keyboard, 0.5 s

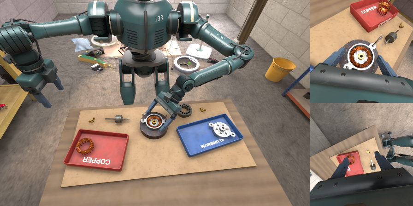R -353 409 364, 0 100 0, 9 0 100, 77. L 22 564 368, -57 70 -42, -60 -1 80, 98. Base. Camera 633, 3 77 64, 100 -4 0

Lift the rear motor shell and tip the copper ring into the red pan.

L> f6 x40
